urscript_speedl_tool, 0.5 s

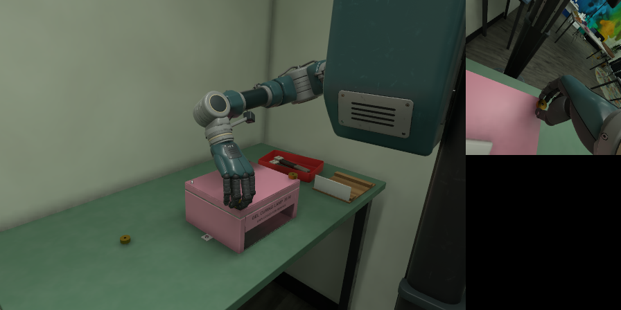R 23 382 694, -1 100 1, 56 1 -83, 21, tips 15 31 124, 21 67 125, 4 67 125, -12 58 122, -28 59 110. Camera 1322, 1 36 93, 100 -3 0

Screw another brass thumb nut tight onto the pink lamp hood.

speedl(in_tool([0.002, 0.001, -0.001, 0.01, 0.01, 1.14]), a=5)
rq_move(253)
set_thumb([0.002, 0.029, -0.012])
set_index([-0.002, -0.017, -0.005])
set_middle([0.000, -0.009, -0.005])
set_ring([0.000, 0.000, 0.000])
set_little([0.000, -0.001, -0.002])
